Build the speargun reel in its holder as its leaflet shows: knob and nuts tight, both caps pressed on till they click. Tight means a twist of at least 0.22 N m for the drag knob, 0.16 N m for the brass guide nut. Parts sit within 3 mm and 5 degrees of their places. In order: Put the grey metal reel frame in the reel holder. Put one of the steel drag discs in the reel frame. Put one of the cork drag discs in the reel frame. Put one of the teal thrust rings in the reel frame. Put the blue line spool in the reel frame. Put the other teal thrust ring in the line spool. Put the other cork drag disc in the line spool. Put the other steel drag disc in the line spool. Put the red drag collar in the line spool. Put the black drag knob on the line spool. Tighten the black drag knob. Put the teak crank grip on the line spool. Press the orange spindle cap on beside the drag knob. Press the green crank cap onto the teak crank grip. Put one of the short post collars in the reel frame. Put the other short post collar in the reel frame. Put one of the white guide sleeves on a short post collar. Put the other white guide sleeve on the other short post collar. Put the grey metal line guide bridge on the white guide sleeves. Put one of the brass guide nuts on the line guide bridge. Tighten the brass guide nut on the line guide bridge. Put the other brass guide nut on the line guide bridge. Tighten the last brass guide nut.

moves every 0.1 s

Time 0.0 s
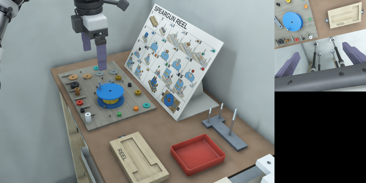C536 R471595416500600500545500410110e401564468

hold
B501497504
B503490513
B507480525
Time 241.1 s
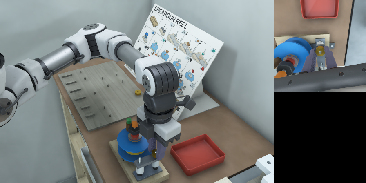C536 R512643376500600501560500420023e466598453

R500500500500520500500
hold
hold
hold
R500500500500501500515
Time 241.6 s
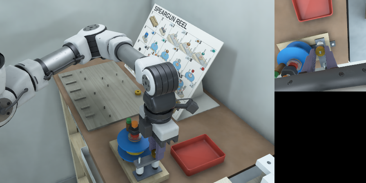C536 R512643376501600501545500411024e466599453

R500500500500501500508
hold
hold
hold
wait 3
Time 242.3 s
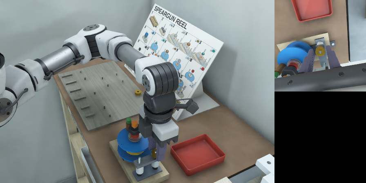C536 R512643376501600501544500410032e466599453

R500487502500498500504e498487500
R501477506500495500500e493468500
R504478521500485500500e482468508
R506489537500473500500e475484514
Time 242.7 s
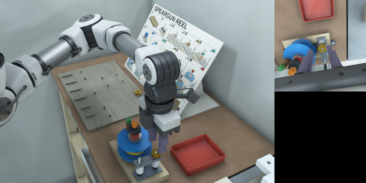C536 R513637378501600501549500413036e463590454

R508496552500463501500
R509499559500457501500
R509500561500455500500
R507501561500455499500
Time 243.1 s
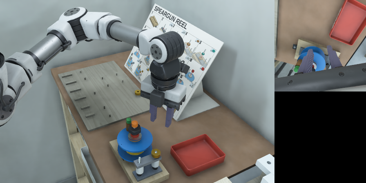C536 R517635402499600500590501456036e450588462

R503502561500455500500
R498503560501455500500
R493505558501455500500
R488506557501455500500
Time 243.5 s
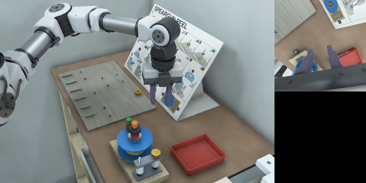C536 R517636426500600500598500518036e437587467

R482508557500455500500
R478509556500455500500
R475510555500455500500
R474510554501456500500
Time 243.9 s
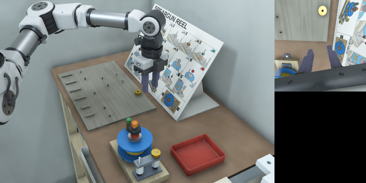C536 R511640446500600500574501567036e422587470

R474512551501459500500
R477515545500464500500
R485519529500476500500
R493521513500488500500
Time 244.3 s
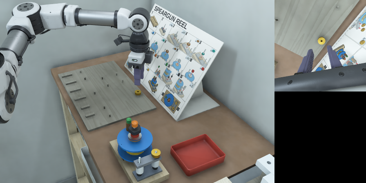C536 R501646467500600499525501597036e411588472

R498515503
hold
hold
hold
hold
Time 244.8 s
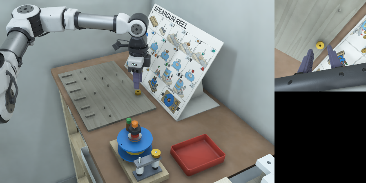C536 R501650468500600500523500597036e410590472

R500513499
R500524499
R500528500
R501521500
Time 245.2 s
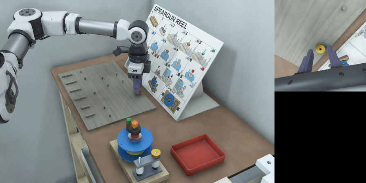C536 R501656467500600500523500597036e410594472

R500512500
hold
hold
R500500500500500500465
hold
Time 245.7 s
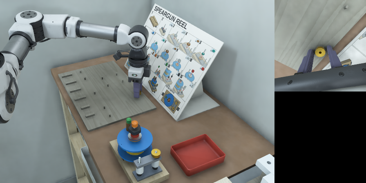C536 R501660467500600500523500597036e410595473

hold
hold
hold
hold
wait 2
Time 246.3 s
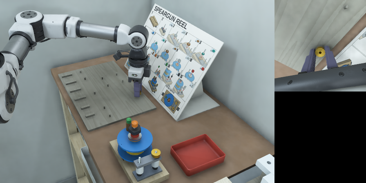C536 R501660467500600500523500597024e410595473

R500485499
R501471496500498500500e499490499
R504466481501493500500e503485498
R507473463500488500500e509482497
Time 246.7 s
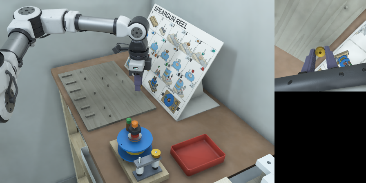C536 R501651465500600500519500598024e411591472

R510480447500483500500e517481496
R511484440500480500500e522484496
R512487436500479500500e527484495
R512487436499479500500
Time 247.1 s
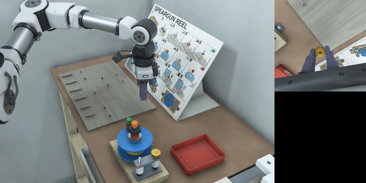C536 R505644438500600501489499599024e419584470

R512487436499478500500
R512487436499478500500
R513487435500478500500
R513487435500479500500e544492485
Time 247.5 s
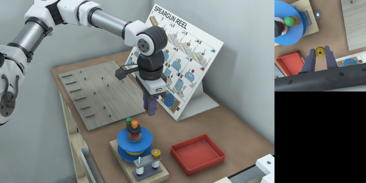C536 R510639412500600501460500592024e433576465

R513487436499479500500e547497482
R510488436499478500500e546498480
R502489436500477500500e543500480
R491491437500477500500e537500480
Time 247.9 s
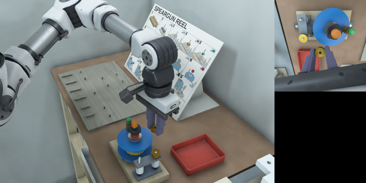C536 R511634386501600500434500575024e452575457

R477494444499478500500e528505485
R467498454499480500500e518502489
R471506469499485500500
R482512482500491500500
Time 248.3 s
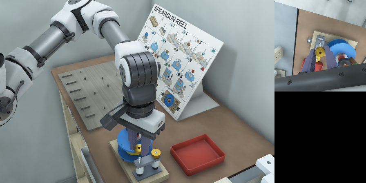C536 R500634370501600500418501557024e460575452

R493510493
R498504498
hold
hold
R505506505499500500500
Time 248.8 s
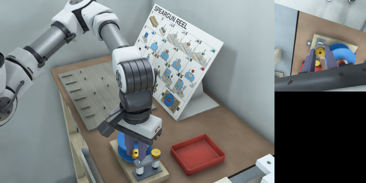C536 R499636368501600500417501556024e461575451

R508511508
R507512507499499501500
R503509502
R501506500500500500500
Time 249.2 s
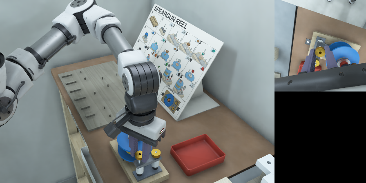C536 R502640371500600499417500555024e461578452

hold
hold
hold
R500504500
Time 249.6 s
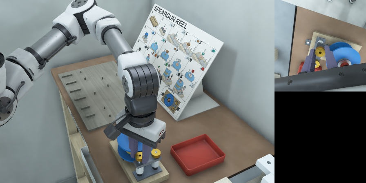C536 R502641371500600499417501555024e461578452

R500509500
R500508500
hold
hold
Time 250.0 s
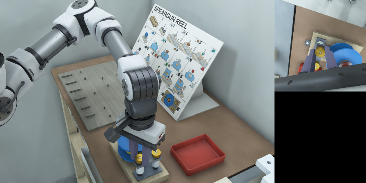C536 R502643371500600499417501556024e461579452

R500502500500523500500
R500501500500545500500
R501501500500558500500e506522503
R501501500500559500500
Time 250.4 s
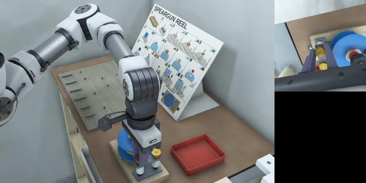C536 R502643371500600499453500588024e462583453

R501501499499560500500
R500501499499559500500
R500501499500559500500
R500501499500559500500
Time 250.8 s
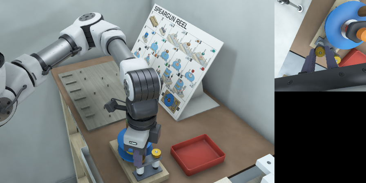C536 R502643371499600500542500591024e465590453

R500501499499560500500e505518499
R500501499499560500500
R500501499499560500500
R500501499500559500500
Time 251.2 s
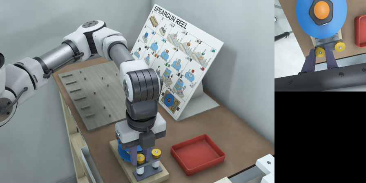C536 R502643371500600501595500531024e466596453

R500501499500559500500e502504499
R499501499500559500500e500496499
R499501499499560500500
R499501499500560501500
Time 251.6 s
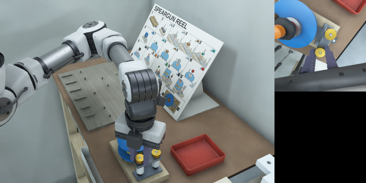C536 R502643371501600502592500461024e466596453

R499501499500560501500e501508501
R499501499500559500500e498495501
R499501499499559500500
R499501500500559501500
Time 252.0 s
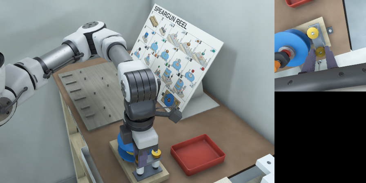C536 R502643371502600501525501403024e466596453

R499501500500560501500
R499501500500560500500e498499501
R499501500500560500500e497492501
R499501500500556500500
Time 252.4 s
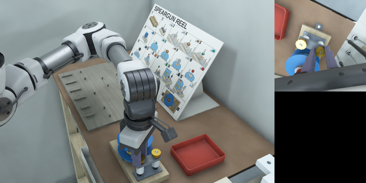C536 R502643371502600500454501411024e466597453

R500501500500536500500
R500501500500515500500
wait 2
R500501500500499500514
R500501500500499500507
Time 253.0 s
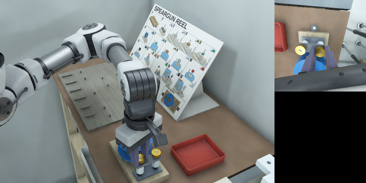C536 R502643371502600500428501430024e466598453

hold
hold
R500500500500496501500
R500498500500477501500
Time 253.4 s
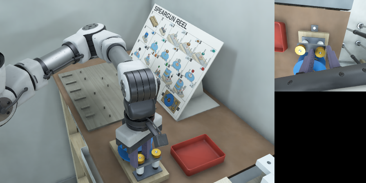C536 R502644371502600500429501430031e466598453

R500496500500455501500
R500496500500442501500
R500498500500439501500
R500500500500439500500
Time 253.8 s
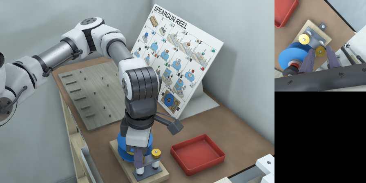C536 R502642371500600500493500400031e465592453

R500500500500439500500
R500500500500440500500
R500500500500440500500
R500499500500439500500
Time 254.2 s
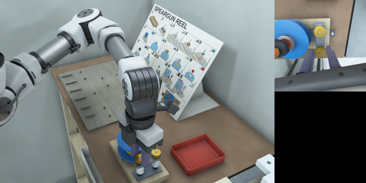C536 R502642371500600500570500428031e464586453

R500499500500439500500
R500500500499439500500
R501500500500440500500
R500500500500440500500e496488498
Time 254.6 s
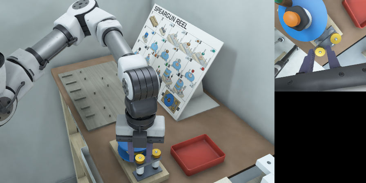C536 R502642371500600500600500505031e461578452

R500500500500439500500e499497499
R500500500500439500500
R500500500500439500500e500501501
R500500500500440500500e500501500
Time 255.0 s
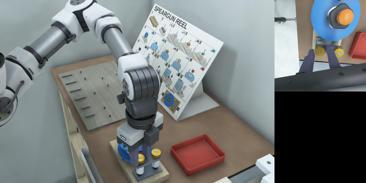C536 R502642371500600500570500571031e461576451

R500500500500440500500e500500500
R500500500500439500500e500500500
R500500499500439500500e500498499
R500500500500439500500e501504501
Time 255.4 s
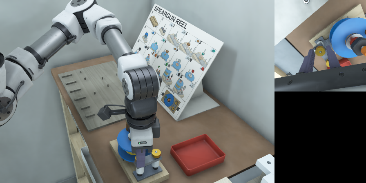C536 R502642371500600500483500599031e461576451

R500500500501439500500e500499500
R500500500500440500500e500500500
R500500500500440500500e500500500
R500500500500439500500
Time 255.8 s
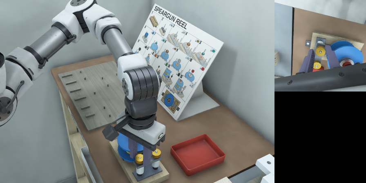C536 R502642371500600500415500553031e461576452

R500500500500443500469
R500500500500463500500
R500500500500485500500
hold
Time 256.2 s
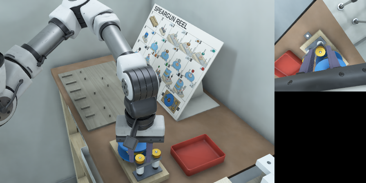C536 R502642371501600500400501501028e460572450

hold
R500500500500500500500
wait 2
R500500500500524500500e503513503
R500500500500547500500
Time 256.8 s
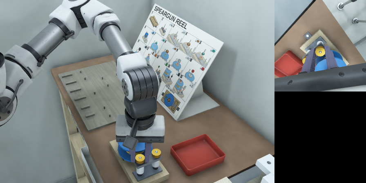C536 R502642371501600500401501511024e460573451

R500500500500560500500
R500500500500560500500
R500500500500560500500
R500500500500561500500e506522503
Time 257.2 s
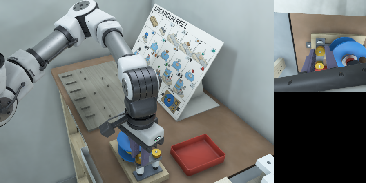C536 R502642371500600500441500581024e462581452

R500500500500561500500
R500500500500561500500
R500500500500561500500
R500500500500561500500
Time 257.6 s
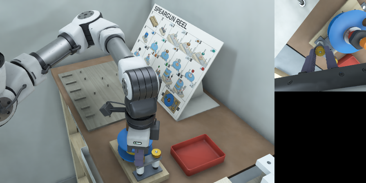C536 R502642371500600500522500597024e464589453

R500500499500560500500e505518500
R500500499500560500500
R500500499500561500500
R500500500500561500500
